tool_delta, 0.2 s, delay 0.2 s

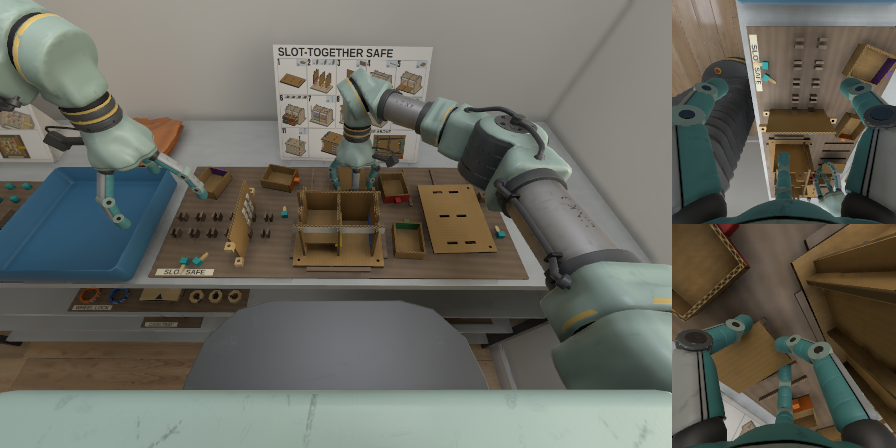R 47 513 471, 0 99 -16, -86 -8 -50, 48, tips 0 -48 147, -3 -2 142, -39 24 146. L -322 364 326, 0 100 0, -50 0 87, 134, tips 0 75 147, 65 -37 146, -65 -37 146. Base. Head 0 54. Camera 562, 0 82 58, 100 0 0

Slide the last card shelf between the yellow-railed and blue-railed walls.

R500500497500500500485t500510499i499499499m508487498 L500500500500500500501t500500500i500500500m500500500 B500500500
